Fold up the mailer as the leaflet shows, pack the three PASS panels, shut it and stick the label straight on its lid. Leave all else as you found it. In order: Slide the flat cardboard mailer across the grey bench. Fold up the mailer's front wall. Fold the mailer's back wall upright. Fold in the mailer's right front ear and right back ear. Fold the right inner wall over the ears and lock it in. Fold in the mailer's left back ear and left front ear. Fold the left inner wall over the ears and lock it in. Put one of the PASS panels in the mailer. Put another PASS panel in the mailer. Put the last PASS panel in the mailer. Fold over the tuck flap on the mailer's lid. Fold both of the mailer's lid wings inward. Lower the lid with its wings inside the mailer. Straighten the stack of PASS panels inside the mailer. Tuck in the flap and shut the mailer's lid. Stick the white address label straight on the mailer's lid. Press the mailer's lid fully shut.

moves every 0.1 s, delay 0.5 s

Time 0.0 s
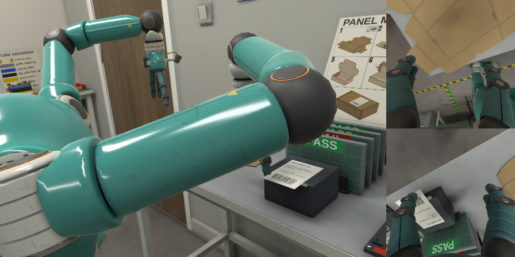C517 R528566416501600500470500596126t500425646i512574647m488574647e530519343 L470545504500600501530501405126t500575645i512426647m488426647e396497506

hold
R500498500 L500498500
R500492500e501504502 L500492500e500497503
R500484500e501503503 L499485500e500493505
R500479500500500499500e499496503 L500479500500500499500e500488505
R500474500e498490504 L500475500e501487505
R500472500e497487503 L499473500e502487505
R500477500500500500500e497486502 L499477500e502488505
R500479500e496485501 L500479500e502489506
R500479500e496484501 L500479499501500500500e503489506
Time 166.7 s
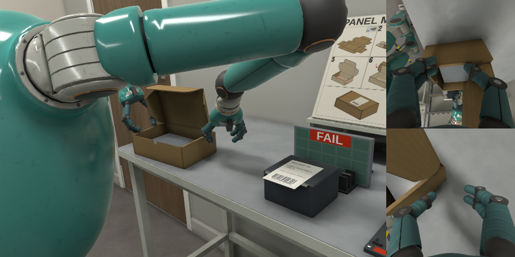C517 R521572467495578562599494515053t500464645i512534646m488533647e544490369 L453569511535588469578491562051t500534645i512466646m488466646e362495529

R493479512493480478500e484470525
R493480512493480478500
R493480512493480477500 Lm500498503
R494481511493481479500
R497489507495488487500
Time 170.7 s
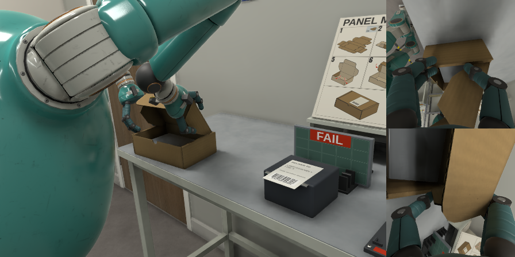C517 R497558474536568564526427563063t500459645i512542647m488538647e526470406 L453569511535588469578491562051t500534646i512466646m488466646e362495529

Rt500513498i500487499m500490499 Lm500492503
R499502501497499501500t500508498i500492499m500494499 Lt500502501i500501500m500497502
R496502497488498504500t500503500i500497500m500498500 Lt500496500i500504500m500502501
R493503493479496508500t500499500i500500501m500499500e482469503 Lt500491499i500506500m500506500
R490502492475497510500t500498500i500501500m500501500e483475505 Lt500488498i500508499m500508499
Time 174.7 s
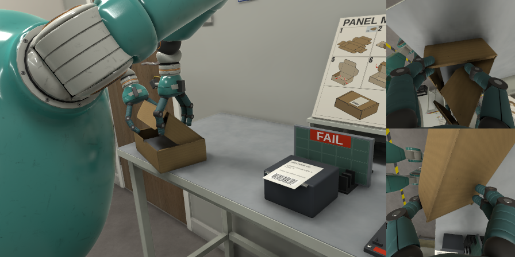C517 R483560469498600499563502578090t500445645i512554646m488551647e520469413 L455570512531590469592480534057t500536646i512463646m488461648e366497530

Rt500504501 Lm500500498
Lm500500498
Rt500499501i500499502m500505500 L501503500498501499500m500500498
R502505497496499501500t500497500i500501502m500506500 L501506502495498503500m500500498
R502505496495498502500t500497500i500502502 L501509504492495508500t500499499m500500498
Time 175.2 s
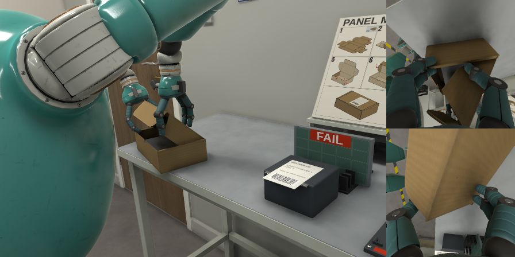C517 R484560469498600500563502578091t500445645i512554646m488552647e520469413 L455570512531590469592480534053t500535646i512466646m488465647e366497530

R501504495494497503500t500497500i500501501 L500509504493495507500m500501498
R500503495494498503500t500496500i500501501m500504500
R498501496492501505500t500489500i500507501m500510500 Lt500499501m500502497
R497499497490504507500i500506501
R496498498489505507500i500504500e499508506 Lt500498502
R496498499489506507500t500499499i500500501m500501499e498508507 Li500507501m500502497
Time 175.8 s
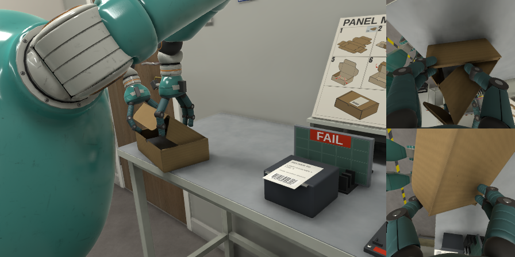C517 R484560468496600497561505579099t500442646i512561647m488557647e521470413 L456570512528590466592486537053t500535644i512466646m488464648e368498531

R494499503490514507500i500497501e499509506
R493500507492522506500t500505500i500495501m500497500e499507504
R494503510495527504500t500504500i500494501m500496500e499504503 Lt500498501m500503496
R495504510497526501500i500494500
R497504506498517500500i500494501 Lt500498501i500507501
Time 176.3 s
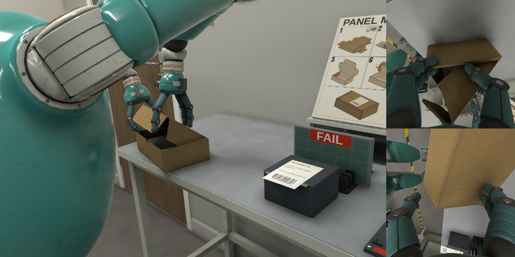C517 R481558467486598486563520575120t500432646i512571646m488567647e521472414 L456570512528590466592485537053t500536645i512466646m488465647e368498530

Rt500499500i500497500m500497501
Rt500505502i500494502m500491502 Lt500497501m500504496
R500503499498501501500t500516502i500486503m500483503
Rt500525502i500478504m500476503 Li500506501
Ri500481502
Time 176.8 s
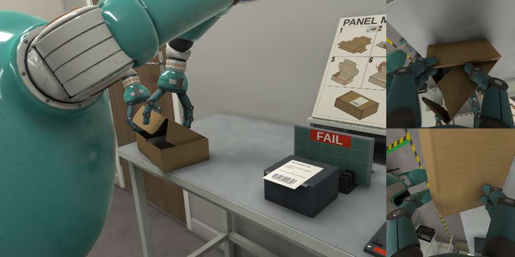C517 R478557471474596489586528543113t500437646i512567646m488566645e520473415 L456570512529590467592484536053t500536645i512466646m488465647e367498530

Rt500508500i500486501m500485502 Lt500497501
Rt500479497i500506498m500507499 Lm500506495
Rt500474495i500508497m500509498
Rt500480496i500509497m500510498
Rt500495499i500506498
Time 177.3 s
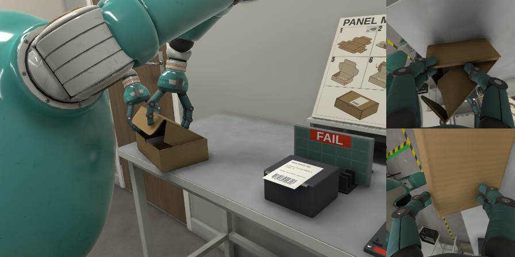C517 R478557472474596489586529542086t500454648i512558648m488557647e520473415 L456570512529590467592484535053t500535645i512466646m488464647e367498530

Rt500502500 Lt500497501m500506496
Rt500503501i500502500 Li500506502m500507496
Rm500501500
R502505499500499498500t500506501i500493501m500494501
R502508499503498491500t500504500i500492501m500493501
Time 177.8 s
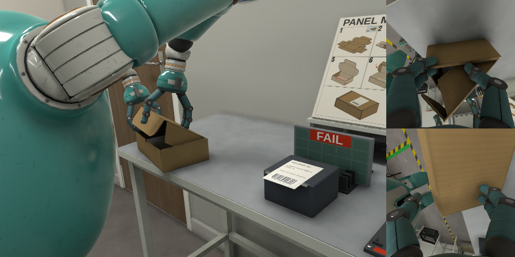C517 R477557471474596488586529541113t500433644i512563646m488563646e520473415 L456570512529590467592484536053t500536646i512466646m488465647e367498530

R503510500506498485500t500509500i500487501m500488501 L497507504
R503509500506499485500t500508500i500493501m500494501 L497499507t500496501i500505502
R503508501505500489500t500507500i500493500m500490500 L496492512t500495500
R503507500503500491500t500493500i500494500m500495500 L493489520
R503507498503500492500t500499501i500495501m500496501 L489488526t500494499i500503502
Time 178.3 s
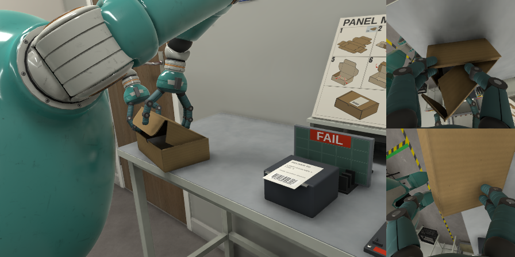C517 R478558471479597491587523544105t500440646i512561646m488561646e519471416 L456570512529590467592483537053t500536646i512467646m488465647e367498530

R502507497503500493500t500501501i500497501m500499501e488491505 L487488528
R501507498502500494500t500509500i500496500m500495500 L488490524t500497499i500500501
R501508499502501494500t500507500i500494500m500495500 L493496513t500502499i500497499m500496502
R501507500501501495500i500493500m500494500 Lt500504500i500496499m500494504
R501505499m500495500 L500501501t500504500i500496499
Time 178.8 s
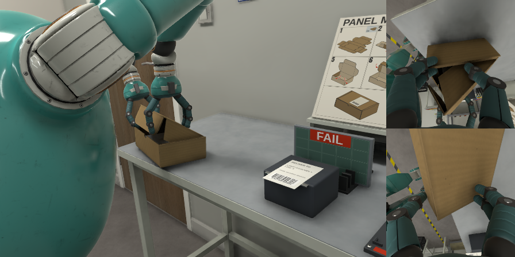C517 R479561473499600500589501546094t500442646i512553646m488553646e513465417 L454567518525590465592489538051t500535647i512468647m488467647e367497530

hold
Rm500497500
R500503499
hold
hold
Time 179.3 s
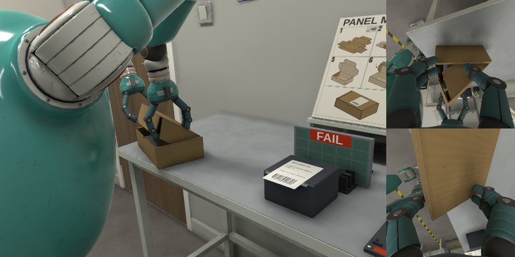C517 R480563472510599505588489546085t500447646i512549646m488549647e507460420 L449564525526589463591490540049t500534646i512468647m488467646e364495529

L500490503506499501500t500506500i500495500m500494500
L499479504512498503500t500510500i500490500m500490500
L500477495515498503500
L501483484515498504500
L506489473515498504500
L512493465514499503500
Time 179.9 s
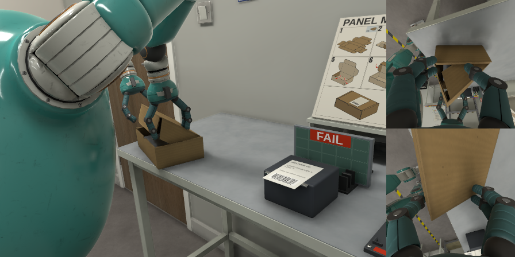C517 R480563472510599505588489546084t500447646i512548646m488548647e507460420 L449564526525590464591490540052t500535646i512466647m488466647e363494529

L517499461513499503500e531501508
L517503462512498503500t500497500i500503500m500503500
L515509470508499502500t500493500i500505500m500505500
L511513482504499501500t500497500i500503500m500503500
L506512492t500495500i500505500m500505500
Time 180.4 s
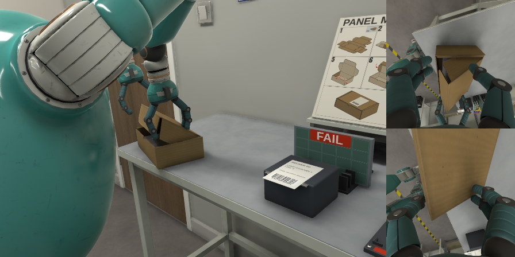C517 R480563472510599505588489546084t500447646i512548646m488548647e507460420 L451554519520598491590485540071t500545646i512456647m488456647e366489529

L502507498500500500500t500500499i500505500m500505500
L500507499501500497500t500501500i500505500m500505500
Rt500502500i500497501m500498500 L499509498502500494500i500505500m500505500
R501500499t500501500i500499500m500499500 L499508498501501495500t500497501i500502500m500502500
Rt500499500i500501500m500501500 L499507499500501497500t500493500i500503499m500503499
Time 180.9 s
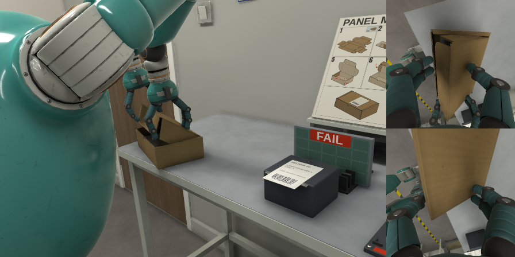C517 R480563472510599505588489546084t500447646i512548646m488548647e507461420 L459558505517598508590481539063t500540645i512460647m488460647e382492532

R501497500t500498500i500502500m500503500 L499507499500500498500
R503495496500500501500t500497500i500504500m500504500 L499507499500500498500i500503499m500503499
R509487480t500496500i500505500m500505500 L499506499500501499500t500496500
R516479463t500493500i500511500m500510500e516475466 L499505499500501499500i500504499
R522475456t500495499i500509500e518472456 L499504499501500499500e498500500
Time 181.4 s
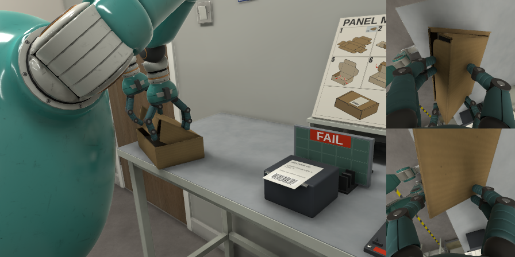C517 R480563472510599505588489546085t500446646i512548646m488548646e507461420 L459560504525596511588473539057t500539645i512465647m488465647e379493532

R522477459i500506500e517478456 L499504499501500499500m500504500
R514489474 Lt500495500i500505500m500505500
R505493493 Li500504500
Rt500501500
hold
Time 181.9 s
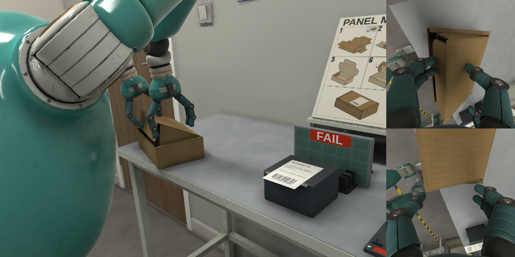C517 R483558464509599505588489546096t500441646i512554646m488554647e512455412 L459561504529595512587468538054t500536645i512465646m488465646e377494532

hold
hold
hold
hold
R499500499
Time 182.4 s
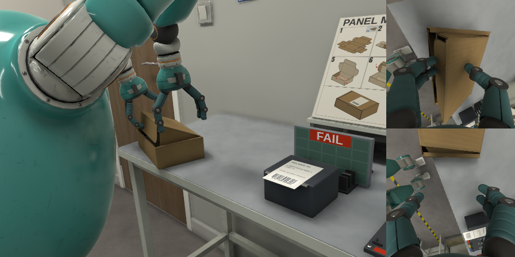C517 R489551452509599505588490546104t500439645i512560646m488560647e517449399 L459562504531594514586467538051t500535645i512467646m488467647e376494532

hold
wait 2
R515489487t500508500i500491500m500492500 L498507499501501497500
R530479475501500499500t500512500i500487500m500488500 L496512498502501494500
R539481472504499494500i500487500m500488500 L496512498
R543490477507497489500t500507500i500487500m500488500 L497509498498500503500t500497500i500502500m500502500
